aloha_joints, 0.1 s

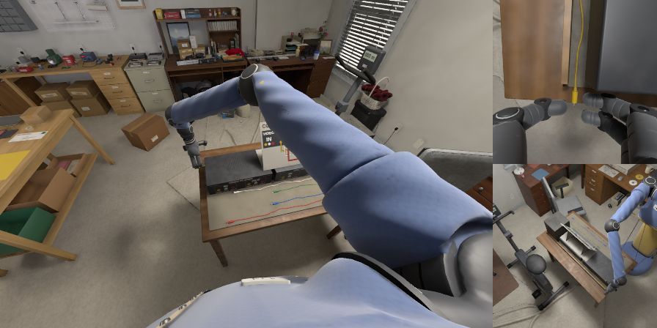R joints 91 -3 -122 62 -65 13 -22, 872 111 48, 0 -7 -100, -100 0 0, 22, tips 0 -23 158, 15 21 160, -15 21 160. Torso joints 780. Base. Camera 135 -20 813, 65 -15 -75, -23 -97 0
[1.586, -0.054, -2.131, 1.091, -1.133, 0.230, -0.379, 0.14, 0.000, -0.023, 0.158, 0.015, 0.021, 0.160, -0.015, 0.021, 0.160, 0.780, 0.000, 0.000, 0.000]

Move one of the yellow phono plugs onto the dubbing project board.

[1.560, -0.069, -2.143, 1.052, -1.129, 0.236, -0.396, 0.15, 0.000, -0.023, 0.158, 0.015, 0.022, 0.160, -0.015, 0.021, 0.160, 0.780, 0.000, 0.000, 0.000]
